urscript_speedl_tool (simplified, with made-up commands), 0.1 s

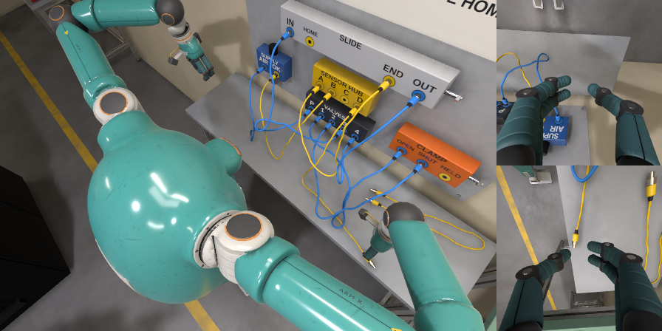R 256 798 168, 4 100 -1, 75 -2 66, 24, tips 0 -21 145, 12 20 146, -12 21 147. L -238 617 733, 10 99 9, -68 0 73, 25, tips 0 22 145, 12 -20 146, -12 -21 146. Base. Camera 1675, -11 86 49, 99 13 0

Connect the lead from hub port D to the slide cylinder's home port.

right: speedl(in_tool([-0.054, -0.030, 0.164, -0.03, 0.00, 0.30]), a=5)
right: rq_move(206)
right: set_thumb([0.000, 0.000, 0.000])
right: set_index([0.000, 0.000, 0.000])
right: set_middle([0.000, 0.000, 0.000])
left: speedl(in_tool([0.000, 0.000, 0.000, 0.00, 0.00, 0.00]), a=5)
left: rq_move(205)
left: set_thumb([0.000, 0.000, 0.000])
left: set_index([0.000, 0.000, 0.000])
left: set_middle([0.000, 0.000, 0.000])
set_base([0.000, 0.000, 0.00])
